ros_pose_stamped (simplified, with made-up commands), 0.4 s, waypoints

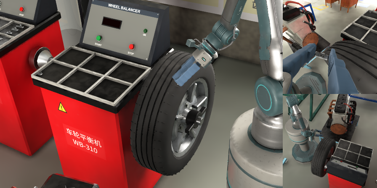R 435 -82 910, 51 59 -63, 54 -78 -30, 41. Camera -185 1064 1833, 45 -66 -61, -85 -52 -7
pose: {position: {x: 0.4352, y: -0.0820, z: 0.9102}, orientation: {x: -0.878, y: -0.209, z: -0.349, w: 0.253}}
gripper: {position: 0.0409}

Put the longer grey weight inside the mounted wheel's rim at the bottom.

pose: {position: {x: 0.3763, y: -0.0906, z: 0.8359}, orientation: {x: -0.898, y: -0.152, z: -0.323, w: 0.258}}
gripper: {position: 0.0270}
